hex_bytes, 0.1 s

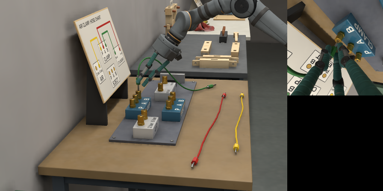R -18 494 1833, -60 80 2, 79 60 -15, 20. Base. Camera 620, 0 29 96, 100 2 0

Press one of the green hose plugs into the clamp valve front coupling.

7FB7FD80B7F97EA80CFFF800800800
